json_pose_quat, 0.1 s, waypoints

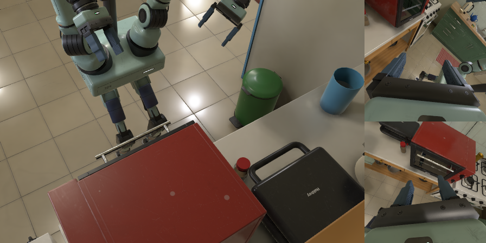R 352 -186 384, 75 7 -65, 41 -83 38, 62. L 331 195 280, 16 -83 -53, -86 -38 33, 94. Camera 1064 -420 1072, -48 33 -81, 53 85 3
{"right": {"position": [0.352, -0.186, 0.384], "rotation": [0.089, 0.865, 0.280, 0.407], "gripper": 0.062}, "left": {"position": [0.331, 0.195, 0.280], "rotation": [0.376, 0.772, -0.411, 0.306], "gripper": 0.094}}

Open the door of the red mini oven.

{"right": {"position": [0.389, -0.175, 0.371], "rotation": [0.064, 0.866, 0.314, 0.384], "gripper": 0.058}, "left": {"position": [0.331, 0.194, 0.280], "rotation": [0.376, 0.772, -0.411, 0.305]}}
